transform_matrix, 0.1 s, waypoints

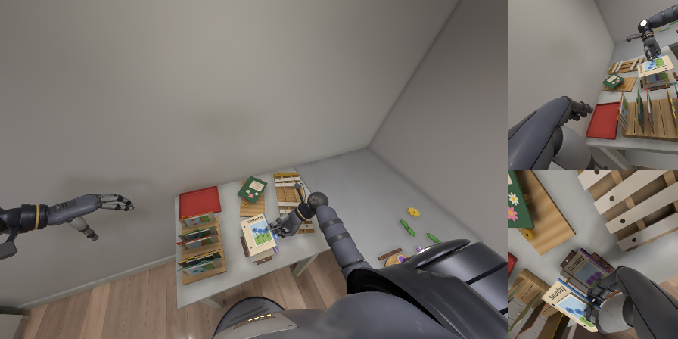R 380 -170 107, -2 99 -13, 1 -13 -99, 1, tips 15 40 124, 23 56 125, 6 55 125, -10 43 56, -22 42 51. L 484 314 281, 0 -24 -97, -51 84 -21, 96, tips 15 12 123, 21 -106 124, 4 -106 125, -13 -107 122, -28 -104 102. Base. Camera 126 -25 771, 64 -21 -74, -31 -95 0
right matrix: 1.000 0.010 -0.022 0.380 0.023 -0.129 0.991 -0.170 0.007 -0.992 -0.129 0.107; gripper: 0.001; thumb: 0.015 0.040 0.124; index: 0.023 0.056 0.125; middle: 0.006 0.055 0.125; ring: -0.010 0.043 0.056; little: -0.022 0.042 0.051
left matrix: -0.863 -0.505 0.001 0.484 -0.490 0.837 -0.244 0.314 0.123 -0.211 -0.970 0.281; gripper: 0.096; thumb: 0.015 0.012 0.123; index: 0.021 -0.106 0.124; middle: 0.004 -0.106 0.125; ring: -0.013 -0.107 0.122; little: -0.028 -0.104 0.102
base: 0.000 0.000 0.000

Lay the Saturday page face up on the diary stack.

right matrix: 1.000 0.002 -0.024 0.378 0.024 -0.108 0.994 -0.171 -0.001 -0.994 -0.108 0.093; gripper: 0.000; thumb: 0.017 0.057 0.117; index: 0.022 0.047 0.121; middle: 0.005 0.046 0.120; ring: -0.011 0.043 0.056; little: -0.021 0.041 0.052
left matrix: -0.857 -0.515 0.006 0.484 -0.501 0.831 -0.241 0.314 0.119 -0.210 -0.971 0.281
base: 0.000 0.000 0.001
